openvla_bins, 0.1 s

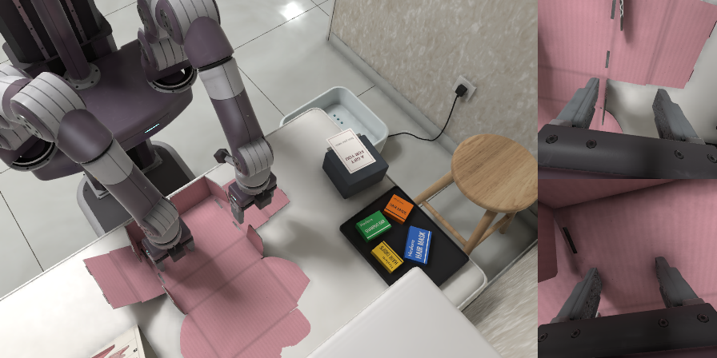R -220 178 1086, -2 48 88, 79 -53 31, 70. L -37 65 1069, -3 49 87, 78 -53 33, 70. Base. Camera 1754, 2 -48 -88

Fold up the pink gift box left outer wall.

128 128 128 128 128 128 190 133 116 142 127 128 130 190 128 128 128
